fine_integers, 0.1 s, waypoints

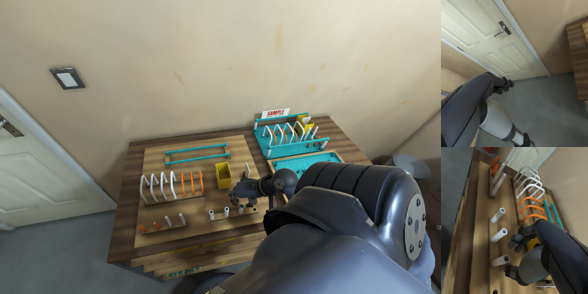R 270 -303 109, 0 0 -100, 87 50 0, 26, tips 15 26 124, 24 67 125, 6 68 125, -10 40 66, -22 39 59. L 392 317 429, 0 0 -100, -100 0 0, 96, tips 15 12 123, 21 -106 124, 4 -106 125, -13 -107 122, -28 -104 102. Base. Head -41 49. Camera 109 -52 758, 50 -44 -75, -66 -75 0
27041,-30301,10928,-15670,-27185,-1,2626,1486,2638,12394,2377,6742,12528,602,6787,12494,-970,3978,6594,-2169,3898,5933,39243,31735,42944,22215,-22211,-1,9600,1503,1200,12308,2111,-10568,12423,401,-10623,12529,-1256,-10689,12155,-2817,-10438,10221,0,0,0,-7215,8505

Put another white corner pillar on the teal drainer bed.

27063,-30317,9043,-15823,-27131,-48,2629,1501,2662,12396,2375,6746,12526,600,6791,12490,-971,3983,6607,-2153,3891,5928,39174,31741,42903,22216,-22213,1,9600,1503,1200,12308,2111,-10568,12423,400,-10623,12529,-1256,-10689,12155,-2817,-10438,10222,-1,-1,-1,-7155,8505
